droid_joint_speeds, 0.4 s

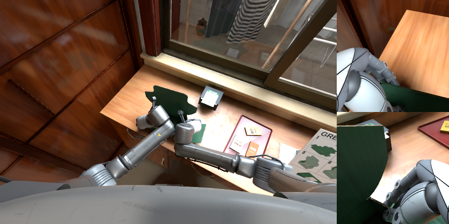R joints 20 21 -71 91 -15 -88 167, 535 -96 44, 53 30 -79, 24 -95 -20, 0, tips 17 42 133, 25 55 135, 6 56 134, -12 53 130. L joints 12 5 -43 86 -17 -98 159, 537 133 49, 48 -16 -86, 23 -93 30, 35, tips 15 -29 133, 25 -75 135, 7 -86 135, -11 -87 131. Torso joints 931. Base. Head 2 58. Camera 122 2 815, 53 2 -85, 4 -100 0

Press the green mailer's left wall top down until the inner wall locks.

[0.00, 0.00, 0.00, 0.00, 0.00, 0.00, 0.00, 1.00, 0.000, 0.000, 0.000, 0.000, 0.000, 0.000, 0.000, 0.000, 0.000, 0.000, 0.000, 0.000, 0.00, 0.00, 0.00, -0.02, 0.00, 0.02, 0.00, 0.86, 0.002, -0.012, -0.003, 0.000, 0.013, -0.003, 0.001, 0.010, -0.002, -0.001, 0.005, 0.000, 0.000, 0.000, 0.000, 0.000, 0.00, 0.00]
